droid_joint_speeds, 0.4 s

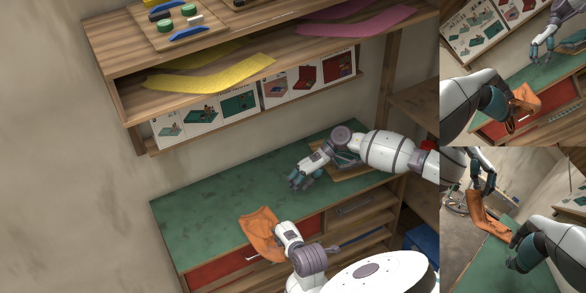R joints 128 57 -94 85 -34 60 103, 797 -234 921, 9 37 -93, 5 93 37, 22, tips 22 36 154, 30 79 155, 6 79 154. L joints 61 -15 -32 142 -29 -115 7, 586 -31 952, 35 -2 -94, -94 4 -35, 0, tips 21 -52 151, 28 -72 155, 6 -65 152. Torso joints 286. Base. Camera -164 394 2185, 71 -24 -66, -43 -89 -14

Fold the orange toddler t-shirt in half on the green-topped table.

[0.00, 0.00, 0.00, 0.00, 0.00, 0.00, 0.00, 0.81, 0.000, 0.000, 0.000, 0.000, 0.000, 0.000, 0.000, 0.000, 0.000, 0.26, 0.26, -0.04, -0.07, 0.25, 0.08, 0.31, 1.00, 0.000, 0.000, 0.000, 0.000, 0.000, 0.000, 0.000, 0.000, 0.000, -0.001, 0.000, 0.000, 0.000]
